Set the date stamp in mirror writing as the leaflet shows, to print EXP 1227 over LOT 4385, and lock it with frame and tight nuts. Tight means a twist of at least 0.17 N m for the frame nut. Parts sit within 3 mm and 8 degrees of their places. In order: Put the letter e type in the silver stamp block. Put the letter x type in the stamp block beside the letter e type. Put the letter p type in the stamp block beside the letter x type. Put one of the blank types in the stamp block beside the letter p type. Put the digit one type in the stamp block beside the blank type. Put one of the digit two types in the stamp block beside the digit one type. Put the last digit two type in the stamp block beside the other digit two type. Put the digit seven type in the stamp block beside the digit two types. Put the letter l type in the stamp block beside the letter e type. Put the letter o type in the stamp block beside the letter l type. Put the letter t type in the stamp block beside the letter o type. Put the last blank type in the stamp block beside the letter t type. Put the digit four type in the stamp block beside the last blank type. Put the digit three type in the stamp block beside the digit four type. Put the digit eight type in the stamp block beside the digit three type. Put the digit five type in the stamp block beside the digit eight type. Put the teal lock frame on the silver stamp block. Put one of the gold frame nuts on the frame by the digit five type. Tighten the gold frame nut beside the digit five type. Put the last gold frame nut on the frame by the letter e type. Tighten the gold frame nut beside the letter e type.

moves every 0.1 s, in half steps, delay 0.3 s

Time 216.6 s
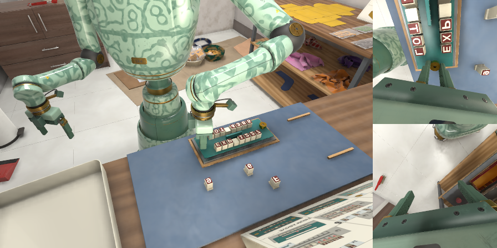C543 R365651399501600500598499478110e394602465 L505637370499600500501500400022e566567405

L499500503500600500500
L499500503500614500500
L499500503500618500500
L499500503500616500500
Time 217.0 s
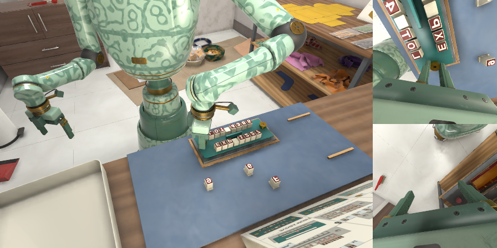C543 R365650399501600500598499478110e394602465 L505637370500600501471500404022e566565404

L499500503501616502500
L498500501501616502500
L498500501500616500500
L498500501498616501500
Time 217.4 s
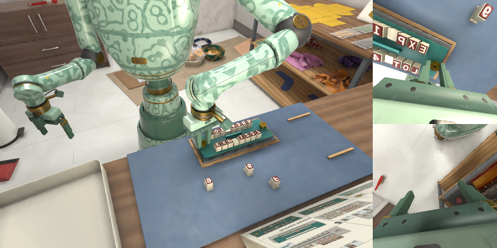C543 R365651399501600500598499478110e394602465 L505637370500600501409500458022e566560400

L498500501499616503500
L498500501501616502500
L496498501501618502500
L496498501500618500500
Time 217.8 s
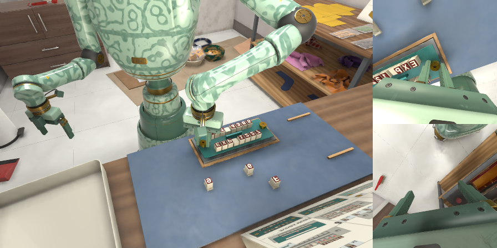C543 R365650399501600500598499478110e394602465 L505637370500600501409500541022e566556397

L496498501500616500500
L496498501501616502500
L496498501501616502500
L496498501501616502500e491476482
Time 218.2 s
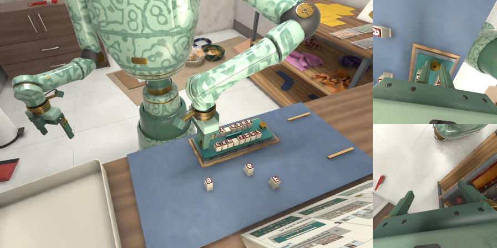C543 R365650399501600500598499478110e394602465 L505637370500600501471499596022e566552394

L496498501501616502500
L496498501500616500500
L499498503500616500500
L499498503500616500500
